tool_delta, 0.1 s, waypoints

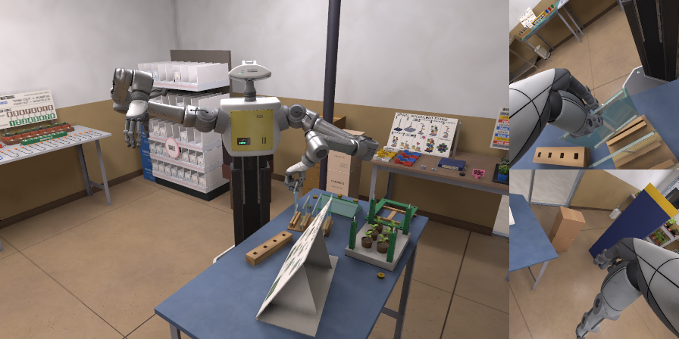R -436 369 1262, 0 100 0, -10 0 -99, 104, tips 9 -10 133, 25 112 135, 6 113 135, -11 113 131. L 177 668 1427, 5 100 -3, 93 -6 -36, 0, tips 18 -46 133, 23 -60 134, 4 -58 132, -11 -44 71. Base. Camera 851, -1 37 93, 100 2 0

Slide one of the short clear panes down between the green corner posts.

R500500500500500500500t500500500m500500500 L479534432500501486500t506473486i499514494m501511493r500500500 B500500500
